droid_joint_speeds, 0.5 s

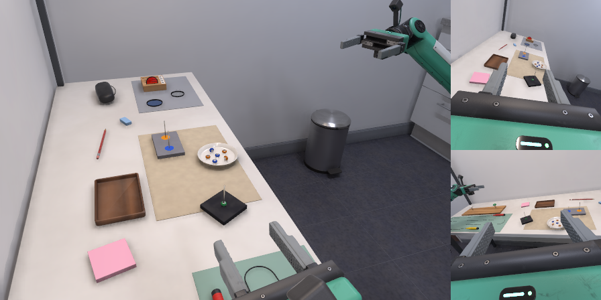R joints -2 55 26 121 125 -59 139, 482 -340 298, 48 88 -7, 88 -48 -4, 110. L joints -35 62 42 126 -51 32 -48, 487 395 257, 75 -66 -6, -66 -75 8, 60. Torso joints 567. Camera 393 656 560, 37 -75 -54, -89 -46 2

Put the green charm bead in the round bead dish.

[-0.01, 0.00, 0.01, 0.00, 0.00, 0.00, 0.00, 0.00, 0.95, 0.26, -1.30, -0.33, 0.20, -0.09, -0.38, 0.73, 0.000]
